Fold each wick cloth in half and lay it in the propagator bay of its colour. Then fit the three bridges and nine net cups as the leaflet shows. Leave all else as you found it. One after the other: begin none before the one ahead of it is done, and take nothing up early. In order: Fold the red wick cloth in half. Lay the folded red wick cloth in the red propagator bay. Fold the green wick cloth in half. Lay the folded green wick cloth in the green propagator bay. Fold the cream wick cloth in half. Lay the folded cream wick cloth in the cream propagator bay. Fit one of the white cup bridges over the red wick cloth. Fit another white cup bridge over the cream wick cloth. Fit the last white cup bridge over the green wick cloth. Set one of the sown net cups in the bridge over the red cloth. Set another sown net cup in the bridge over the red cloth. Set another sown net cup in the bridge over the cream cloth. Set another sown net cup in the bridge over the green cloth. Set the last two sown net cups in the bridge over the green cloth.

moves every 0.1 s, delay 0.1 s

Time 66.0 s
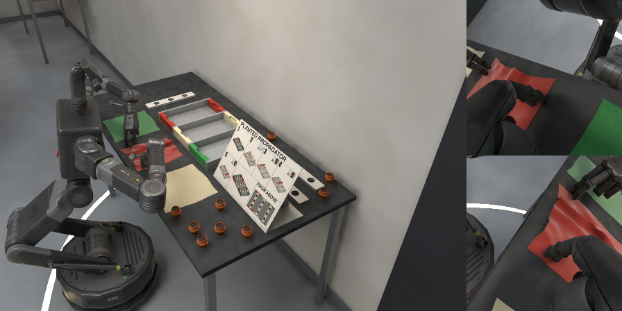C536 R402787610502600498446503584096t515488623i524606624m506609625r490540566l478539560e427740515 L367787680500600504496496600096t515512623i524394624m506391625r490460566l479461560e307733746

R503502496m500488502 L497502504m501510502
R503502496m500487502 L497502504
R503501495m500487502 L498501505m501511502
R502502496m500487502 L498502504
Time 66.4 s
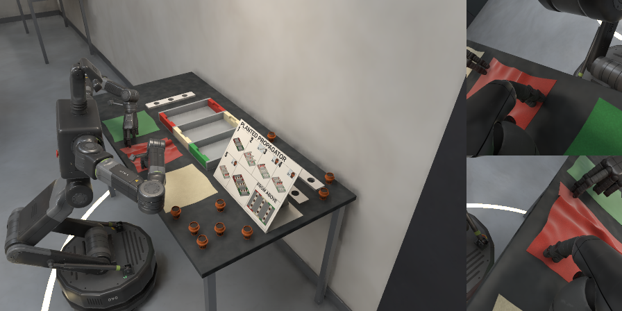C536 R403787609502600498446502584096t515488623i524606624m506608625r490540566l478539560e426740514 L366787681500600503496497600096t515512623i524394624m506391625r490460566l479461560e305732745

R502502496m500488502 L498502504m501511502
R502502497 Lm501511502
hold
Lm501512502
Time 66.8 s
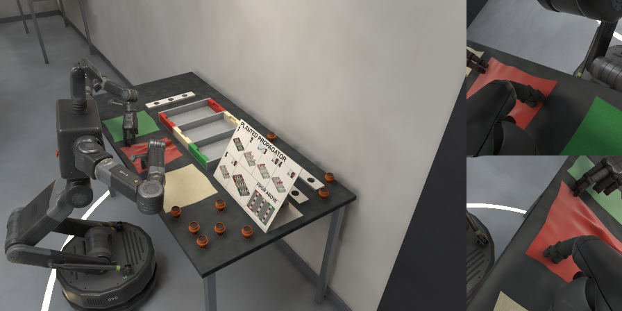C536 R403787608502600498446502584096t515488623i524606624m506606625r490540566l478539560e426740513 L365787681500600503496497600096t515512623i524394624m506392625r490460566l479461560e304732745

hold
hold
Lm502512502
Lm502513502
hold
Rm500488502 L499502502
R501502498
hold
hold
Rm500489502 Lm501513502
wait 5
Lm501513501
hold
hold
hold
hold
Rm500489501
hold
hold
Lm501511502
Rm500490501
Rm500491501
hold
Rm500491502
hold
Rm500492502
hold
Lm501511502
R501501498 L500500502
R501498499 L500498502
